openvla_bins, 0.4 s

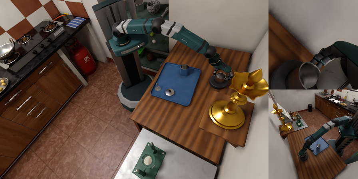R 608 -93 996, 20 55 81, 85 31 -42, 62, tips 15 8 125, 21 86 126, 4 85 125. Base. Camera 963, -20 -55 -81

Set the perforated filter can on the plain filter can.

82 94 117 128 128 128 214 128 126 128 128 129 128 128 131 128 128 128 128
